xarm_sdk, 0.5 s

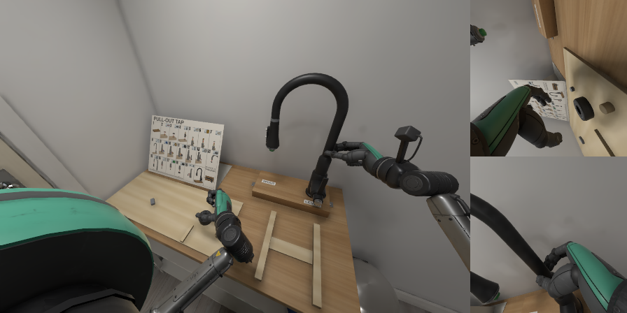R 631 21 1033, 15 90 -40, 99 -16 2, 19, tips 24 29 124, 24 63 125, 9 62 124, -10 43 56, -22 42 51. L 339 334 888, -10 91 -40, -99 -13 -4, 66, tips 15 -7 125, 23 -87 126, 6 -88 126, -10 -40 66, -22 -39 60. Base. Head 32 31. Camera 119 47 1339, 67 46 -59, 53 -84 -5
right.set_servo_cartesian([631.0, 20.6, 1032.5, 177.4, -66.3, 83.1])
right.set_gripper_position(167)
right.move_thumb(24.4, 29.0, 123.6)
right.move_index(23.6, 63.4, 124.6)
right.move_middle(8.7, 62.3, 123.9)
right.move_ring(-9.9, 43.1, 56.2)
right.move_little(-21.8, 41.8, 50.6)
left.set_servo_cartesian([338.8, 333.8, 888.1, -174.2, 66.2, -77.4])
left.set_gripper_position(584)
left.move_thumb(15.0, -6.6, 124.6)
left.move_index(23.4, -87.3, 125.7)
left.move_middle(6.3, -87.7, 125.6)
left.move_ring(-9.8, -40.0, 66.3)
left.move_little(-21.6, -38.8, 59.8)
base.move(0.0, 0.0, 0.0)
head.move(32.4, 31.3)

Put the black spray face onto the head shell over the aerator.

right.set_servo_cartesian([631.8, 21.7, 1031.5, 179.0, -66.2, 81.5])
right.set_gripper_position(35)
right.move_thumb(31.2, 71.0, 100.6)
right.move_index(20.1, 41.7, 115.8)
right.move_middle(4.7, 41.0, 110.9)
right.move_ring(-10.0, 42.9, 56.0)
right.move_little(-21.4, 41.9, 50.5)
left.set_servo_cartesian([334.2, 342.6, 846.8, -178.9, 57.0, -80.1])
left.set_gripper_position(582)
left.move_thumb(15.1, -6.3, 124.6)
left.move_index(23.3, -87.5, 125.7)
left.move_middle(6.3, -87.6, 125.7)
left.move_ring(-9.8, -40.0, 65.9)
left.move_little(-20.9, -38.8, 59.4)
base.move(-0.1, 0.0, 0.0)
